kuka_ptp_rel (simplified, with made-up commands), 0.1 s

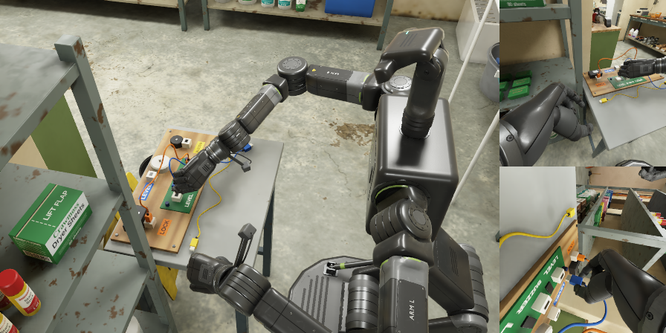R joints 85 22 -92 91 36 -34 -14, 611 57 942, 82 1 -57, -1 100 0, 6, tips 16 31 124, 16 59 125, 7 44 67, -10 42 59, -22 41 53. L joints 124 94 -110 116 107 -53 32, 415 330 1036, -1 -57 -82, -100 1 0, 23, tips 15 -20 125, 15 -74 126, 7 -43 74, -10 -40 66, -21 -39 60. Torso joints 262. Base. Camera 219 808 1910, 15 -66 -74, -98 -22 -1

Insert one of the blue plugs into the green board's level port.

R: PTP_REL {A1 -0.13, A2 -0.16, A3 -0.11, A4 -0.13, A5 -0.22, A6 -0.09, A7 -0.06}
R: GRIP(0.0)
